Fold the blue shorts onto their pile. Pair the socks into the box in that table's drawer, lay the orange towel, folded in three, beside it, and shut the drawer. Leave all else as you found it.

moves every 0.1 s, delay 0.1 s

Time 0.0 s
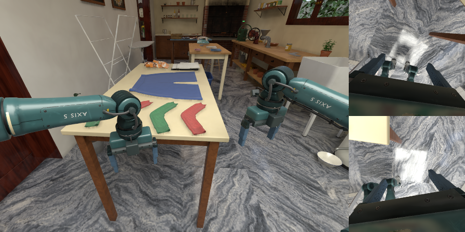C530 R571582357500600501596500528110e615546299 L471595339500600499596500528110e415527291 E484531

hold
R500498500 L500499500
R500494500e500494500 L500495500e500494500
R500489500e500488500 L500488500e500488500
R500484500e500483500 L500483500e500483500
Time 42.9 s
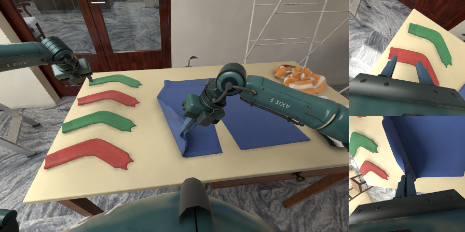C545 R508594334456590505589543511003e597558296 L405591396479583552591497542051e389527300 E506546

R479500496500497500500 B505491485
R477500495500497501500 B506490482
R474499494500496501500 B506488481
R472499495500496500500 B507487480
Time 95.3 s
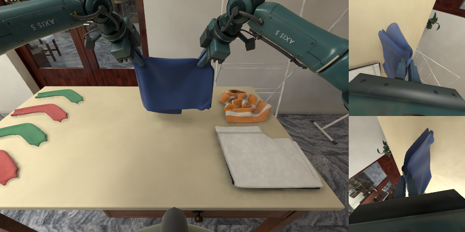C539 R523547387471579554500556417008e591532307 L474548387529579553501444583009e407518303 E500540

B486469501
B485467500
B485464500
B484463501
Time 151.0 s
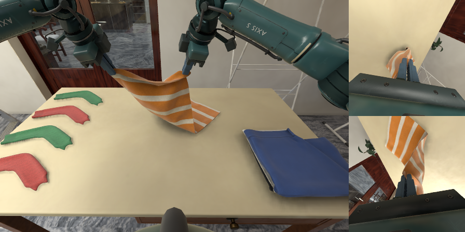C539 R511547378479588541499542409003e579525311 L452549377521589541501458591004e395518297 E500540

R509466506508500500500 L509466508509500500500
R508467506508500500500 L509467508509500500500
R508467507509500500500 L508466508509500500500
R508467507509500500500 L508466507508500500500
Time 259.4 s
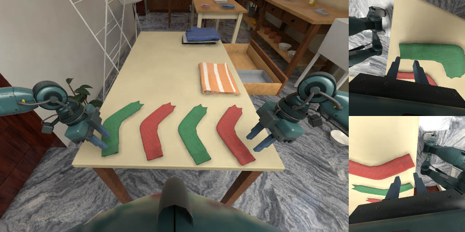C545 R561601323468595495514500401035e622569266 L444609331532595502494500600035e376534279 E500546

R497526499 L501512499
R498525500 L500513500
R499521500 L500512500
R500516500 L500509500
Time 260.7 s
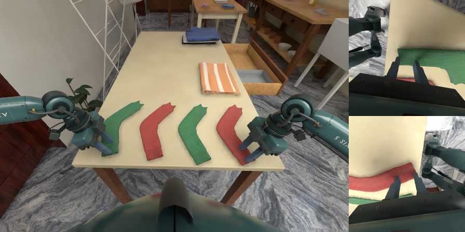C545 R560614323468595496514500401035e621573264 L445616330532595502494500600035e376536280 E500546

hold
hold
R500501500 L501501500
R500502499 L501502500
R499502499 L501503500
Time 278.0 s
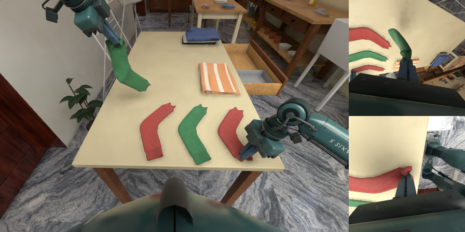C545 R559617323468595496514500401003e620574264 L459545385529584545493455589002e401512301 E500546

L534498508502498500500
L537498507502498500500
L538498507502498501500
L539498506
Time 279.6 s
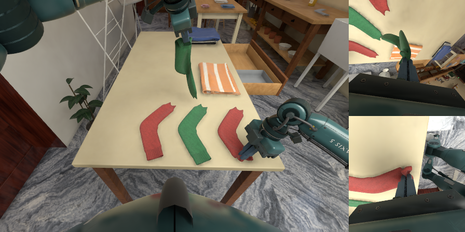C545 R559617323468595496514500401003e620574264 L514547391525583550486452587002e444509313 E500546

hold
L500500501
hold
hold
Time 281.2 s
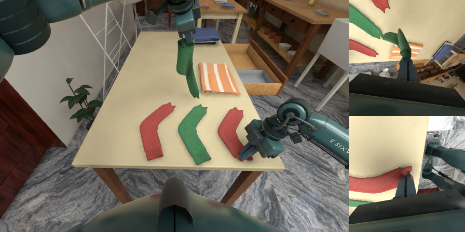C545 R559617323468595496514500401003e620574264 L515547391525583550486452587002e445509313 E500546

hold
hold
hold
hold
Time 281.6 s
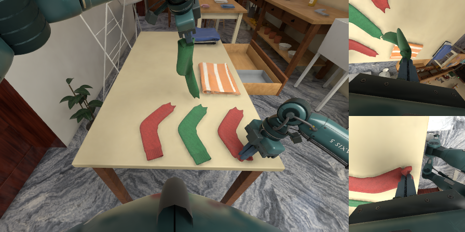C545 R559617323468595496514500401003e620574264 L515547391525583550486452587002e445509313 E500546

hold
hold
hold
hold
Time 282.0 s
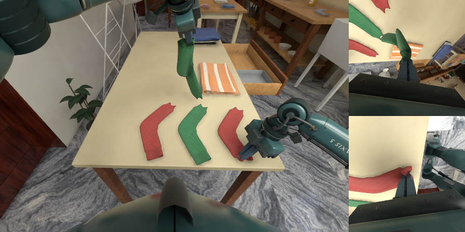C545 R559617323468595496514500401003e620574264 L515547391525583550486452587002e445509313 E500546

hold
hold
hold
hold
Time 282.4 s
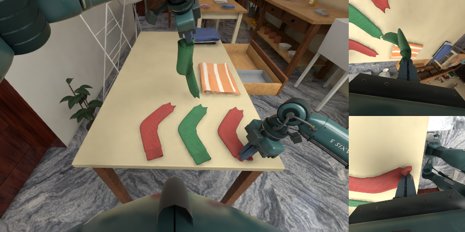C545 R559617323468595496514500401003e620574264 L515547391525583550486452587002e445509313 E500546

hold
hold
hold
hold
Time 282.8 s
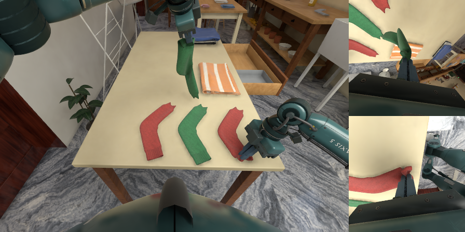C545 R559617323468595496514500401003e620574264 L515547391525583550486452587002e445509313 E500546

hold
hold
hold
hold
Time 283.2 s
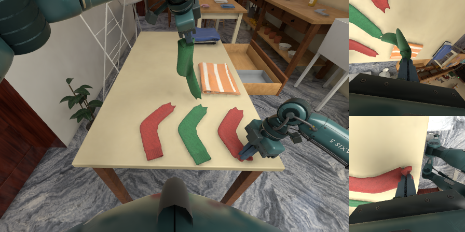C545 R559617323468595496514500401003e620574264 L515547391525583550486452587002e445509313 E500546

hold
hold
hold
hold
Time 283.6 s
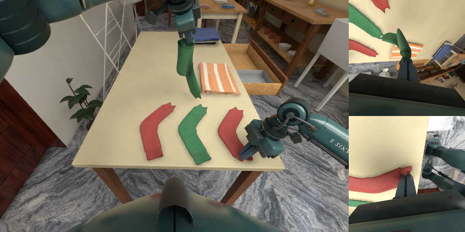C545 R559617323468595496514500401003e620574264 L515547391525583550486452587002e445509313 E500546

hold
hold
hold
hold
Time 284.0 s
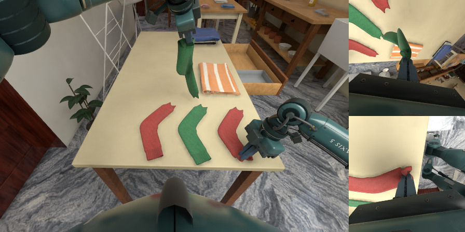C545 R559617323468595496514500401003e620574264 L515547391525583550486452587002e445509313 E500546

L502503498
L503507495
L504512492500501500500
L505514490
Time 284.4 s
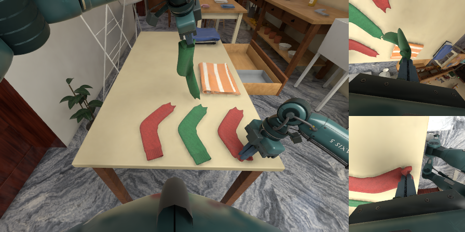C545 R559617323468595496514500401003e620574264 L516549389525583550487452586002e444509313 E500546

L505516488500502500500
L505515488
L504515487
L504515487499500500500
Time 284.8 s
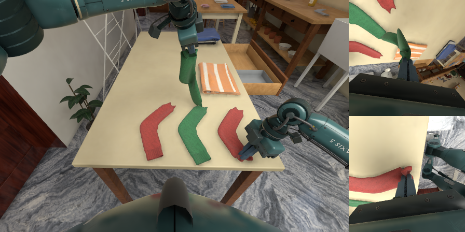C545 R559617323468595496514500401003e620574264 L518555384526583550488452587002e441510313 E500546

L504515487
L503515487
L503515487500499500500
L503515487
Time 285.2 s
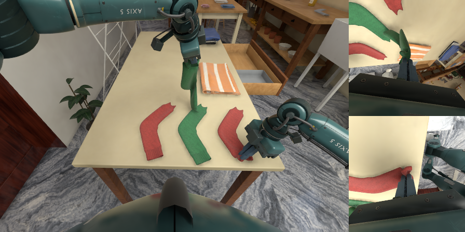C545 R559617323468595496514500401003e620574264 L519560379526583549488452587002e439510313 E500546

L503514487
L502514486
L502514486500499500500
L502514486
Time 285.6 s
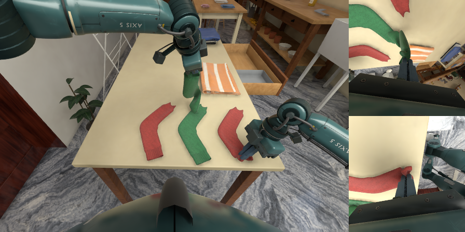C545 R559617323468595496514500401003e620574264 L520566373526583549488452587002e438511313 E500546

L502514486
L502514485
L502514485500499500500
L501514485e501497499
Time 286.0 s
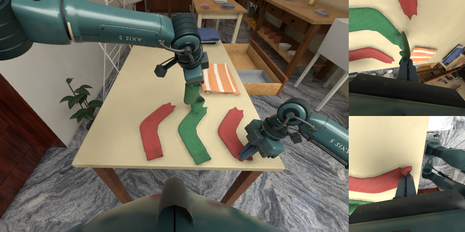C545 R559617323468595496514500401003e620574264 L521573366525583550487452587002e437511314 E500546

L501514485
L501513485
L501511488
L500508491500499500500
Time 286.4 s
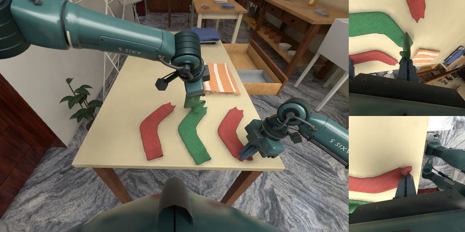C545 R559617323468595496514500401003e620574264 L521578360525583550486452587002e437511313 E500546

L500504495
hold
hold
hold
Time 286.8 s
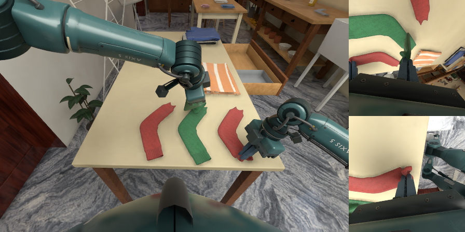C545 R559617323468595496514500401003e620574264 L521580357524583550485452586002e437511314 E500546

L499493504
L498485508
L496476513501501500500
L495471516
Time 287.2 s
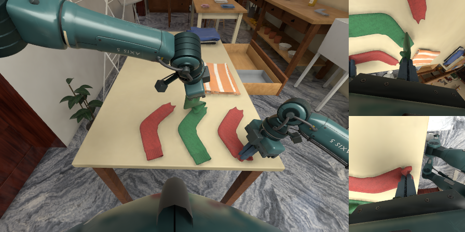C545 R559617323468595496514500401003e620574264 L520574360525583550486452586002e436509313 E500546

L495470518501501500500
L496472519501501500500
L495474520
L495476521502500500500
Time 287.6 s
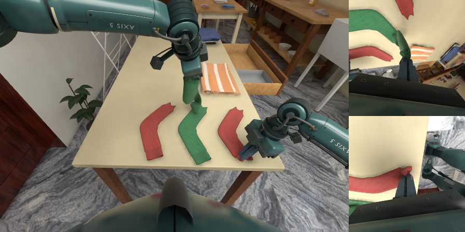C545 R559617323468595496514500401003e620574264 L518564367525582551487451586002e435507312 E500546

L495479522
L497482522502501501500
L497486523
L496490523501501500500
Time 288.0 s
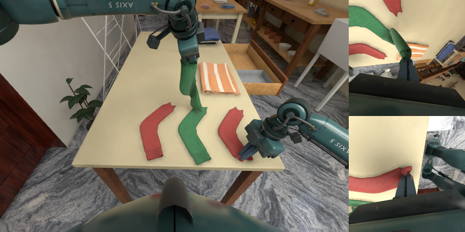C545 R559617323468595496514500401003e620574264 L517555377525581552488449585002e436506312 E500546

L496494524502501500500
L496497525503501500500
L497499526505501501500
L497500527506501501500
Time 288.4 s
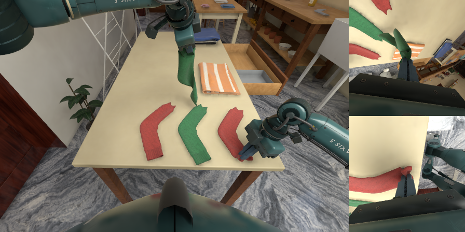C545 R559617323468595496514500401003e620574264 L515553388526579555490446583002e440510313 E500546

L497501529506501501500
L497501530506501500500
L498501531507501500500
L498502530507501501500
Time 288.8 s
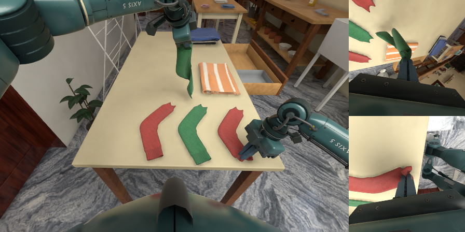C545 R559617323468595496514500401003e620574264 L514553401526575561492439578002e445514315 E500546

L498502525506500501500
L499502518504500500500
L499501510
L500500504
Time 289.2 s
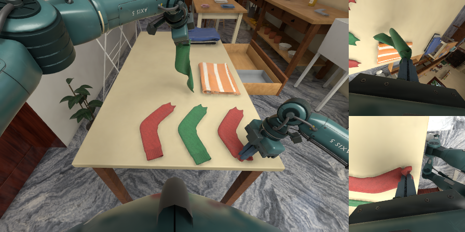C545 R559617323468595496514500401003e620574264 L513554409526571565492434575002e450518315 E500546

hold
hold
hold
hold
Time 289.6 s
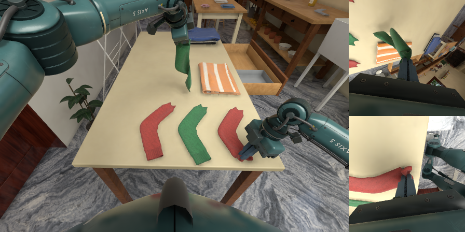C545 R559617323468595496514500401003e620574264 L513554409526571565492434575002e450518315 E500546

hold
hold
hold
hold
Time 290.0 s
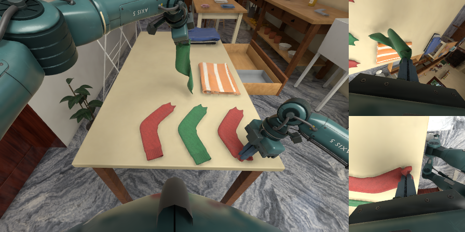C545 R559617323468595496514500401003e620574264 L513554409526571565492434575002e450518315 E500546

hold
hold
hold
hold
